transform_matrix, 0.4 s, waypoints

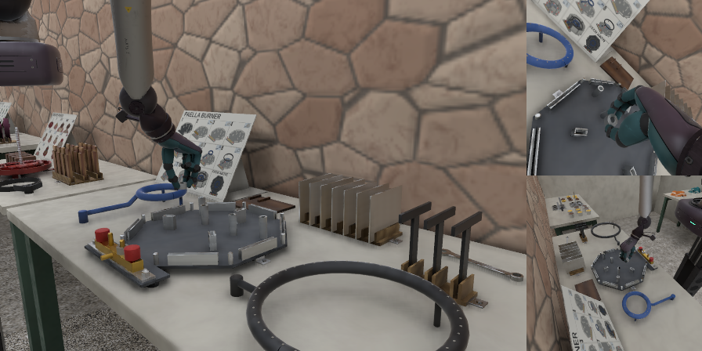R 391 -33 952, 0 0 -100, 89 46 0, 15, tips 15 33 123, 23 64 125, 6 63 125, -10 42 56, -22 41 51. Base. Camera 157 -1024 1189, 41 89 -22, 91 -42 -2
matrix: -0.463 0.886 0.003 0.391 0.886 0.463 -0.003 -0.033 -0.004 0.001 -1.000 0.952; gripper: 0.015; thumb: 0.015 0.033 0.123; index: 0.023 0.064 0.125; middle: 0.006 0.063 0.125; ring: -0.010 0.042 0.056; little: -0.022 0.041 0.051
base: 0.000 0.000 0.000

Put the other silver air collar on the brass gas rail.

matrix: -0.532 0.846 -0.002 0.232 0.846 0.532 0.002 -0.123 0.002 -0.001 -1.000 0.934; gripper: 0.000; thumb: 0.017 0.046 0.119; index: 0.022 0.056 0.122; middle: 0.006 0.059 0.123; ring: -0.011 0.042 0.056; little: -0.021 0.041 0.052
